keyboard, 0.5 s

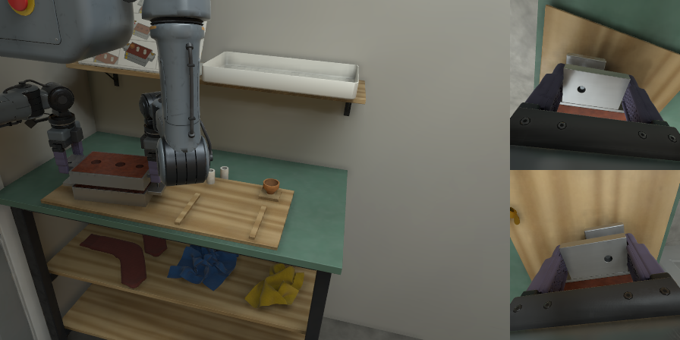R -255 552 986, 0 100 1, -10 1 -99, 74. L -531 551 1015, 1 100 1, 10 -1 99, 74. Base. Camera 651, 3 47 88, 100 -5 0

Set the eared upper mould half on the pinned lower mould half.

R> a1 f8 x10 L> f8 x10
